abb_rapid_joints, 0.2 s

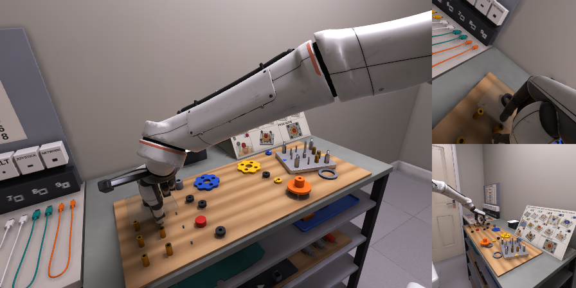R joints -28 19 97 -50 44 52, 683 251 841, 4 -1 -100, 98 -17 4, 12, tips 21 43 177, 22 91 178, 9 62 105, -14 57 94, -30 55 84. Torso joints 332. Base. Camera 187 414 1257, 71 -56 -42, -65 -76 -8
MoveAbsJ [-27.9,19.5,96.5,-50.4,44.2,52.0], vmax, fine, tool0;
g_MoveTo 12.3;
Set_thumb [21.4,42.6,177.1];
Set_index [21.7,90.9,178.4];
Set_middle [9.1,61.5,105.1];
Set_ring [-14.1,56.9,93.6];
Set_little [-30.2,55.3,84.2];
Set_torso [331.8];
Set_base [0.0,0.0,0.0];

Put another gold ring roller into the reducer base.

g_MoveTo 3.7;
Set_thumb [21.4,48.6,177.0];
Set_index [21.7,84.9,178.4];
Set_middle [9.0,61.7,105.3];
Set_ring [-14.1,56.9,93.4];
Set_little [-29.8,55.3,83.9];
Set_base [-0.1,0.0,0.0];
